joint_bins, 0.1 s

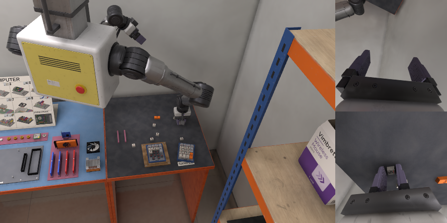R joints 34 50 -83 73 62 -46 10, 394 -405 20, 0 0 -100, -38 93 0, 25. L joints 45 -5 -45 115 30 -102 17, 456 -118 517, 42 -53 -74, 78 62 -1, 94. Torso joints 589. Base. Camera -838 -524 1298, 71 12 -70, 23 -97 7

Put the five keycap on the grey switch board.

128 128 128 128 128 128 128 33 128 128 128 128 128 128 128 255 128 128 128 128
